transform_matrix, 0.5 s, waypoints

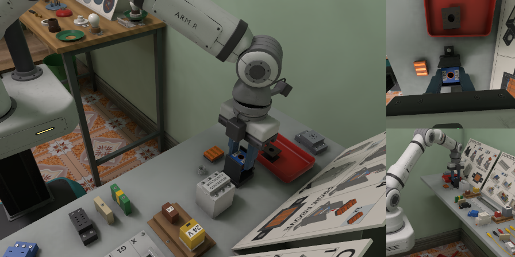R 602 402 59, 0 1 -100, 100 5 0, 34. Camera 880 29 502, -59 50 -63, 62 79 4
matrix: -0.053 0.999 0.003 0.602 0.999 0.053 0.007 0.402 0.007 0.003 -1.000 0.059; gripper: 0.034

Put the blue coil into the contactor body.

matrix: -0.053 0.999 0.002 0.602 0.999 0.053 0.007 0.403 0.007 0.003 -1.000 0.035; gripper: 0.047
